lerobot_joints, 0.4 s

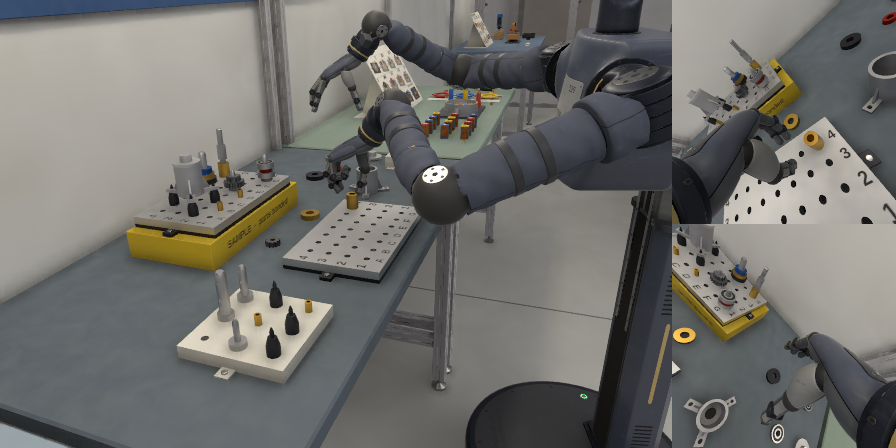R joints 76 52 -52 96 61 -87 34, 611 -301 221, 0 0 -100, 100 0 0, 96, tips 15 -12 123, 21 106 124, 4 106 125, -13 107 122, -28 104 102. L joints 67 15 -70 99 37 -85 56, 557 -47 89, 3 -2 -100, -95 31 -3, 31, tips 15 -25 124, 24 -72 125, 6 -71 125, -10 -40 66, -21 -39 59. Torso joints 677. Base. Camera 425 1098 504, 13 -91 -40, -99 -12 -4
{"right_j1.pos": 75.5, "right_j2.pos": 52.4, "right_j3.pos": -51.8, "right_j4.pos": 96.5, "right_j5.pos": 61.2, "right_j6.pos": -87.1, "right_j7.pos": 34.4, "right_grip.pos": 100, "right_thumb_x.pos": 15.0, "right_thumb_y.pos": -12.1, "right_thumb_z.pos": 123.1, "right_index_x.pos": 21.1, "right_index_y.pos": 105.7, "right_index_z.pos": 124.2, "right_middle_x.pos": 4.0, "right_middle_y.pos": 106.4, "right_middle_z.pos": 125.3, "right_ring_x.pos": -12.5, "right_ring_y.pos": 106.8, "right_ring_z.pos": 121.6, "right_little_x.pos": -28.2, "right_little_y.pos": 104.4, "right_little_z.pos": 102.2, "left_j1.pos": 67.3, "left_j2.pos": 14.8, "left_j3.pos": -69.6, "left_j4.pos": 98.9, "left_j5.pos": 37.1, "left_j6.pos": -84.6, "left_j7.pos": 56.1, "left_grip.pos": 32, "left_thumb_x.pos": 15.3, "left_thumb_y.pos": -25.4, "left_thumb_z.pos": 124.0, "left_index_x.pos": 23.6, "left_index_y.pos": -71.6, "left_index_z.pos": 125.1, "left_middle_x.pos": 6.3, "left_middle_y.pos": -71.3, "left_middle_z.pos": 124.9, "left_ring_x.pos": -10.1, "left_ring_y.pos": -40.3, "left_ring_z.pos": 65.7, "left_little_x.pos": -21.1, "left_little_y.pos": -39.0, "left_little_z.pos": 59.3, "t1.pos": 677.0, "forward.pos": 0.0, "left.pos": 0.0, "turn_left.pos": 0.0}

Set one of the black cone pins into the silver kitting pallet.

{"right_j1.pos": 75.6, "right_j2.pos": 52.4, "right_j3.pos": -51.8, "right_j4.pos": 96.5, "right_j5.pos": 61.2, "right_j6.pos": -87.1, "right_j7.pos": 34.4, "right_grip.pos": 100, "right_thumb_x.pos": 14.9, "right_thumb_y.pos": -12.0, "right_thumb_z.pos": 123.1, "right_index_x.pos": 21.1, "right_index_y.pos": 105.6, "right_index_z.pos": 124.3, "right_middle_x.pos": 3.9, "right_middle_y.pos": 106.3, "right_middle_z.pos": 125.3, "right_ring_x.pos": -12.6, "right_ring_y.pos": 106.7, "right_ring_z.pos": 121.6, "right_little_x.pos": -28.2, "right_little_y.pos": 104.3, "right_little_z.pos": 102.2, "left_j1.pos": 65.0, "left_j2.pos": 30.9, "left_j3.pos": -64.4, "left_j4.pos": 105.6, "left_j5.pos": 46.1, "left_j6.pos": -77.9, "left_j7.pos": 42.6, "left_grip.pos": 33, "left_thumb_x.pos": 15.4, "left_thumb_y.pos": -23.0, "left_thumb_z.pos": 124.0, "left_index_x.pos": 23.6, "left_index_y.pos": -70.0, "left_index_z.pos": 125.1, "left_middle_x.pos": 6.0, "left_middle_y.pos": -70.0, "left_middle_z.pos": 124.7, "left_ring_x.pos": -10.1, "left_ring_y.pos": -40.3, "left_ring_z.pos": 65.9, "left_little_x.pos": -21.1, "left_little_y.pos": -39.0, "left_little_z.pos": 60.1, "t1.pos": 677.0, "forward.pos": 0.0, "left.pos": 0.0, "turn_left.pos": 0.0}
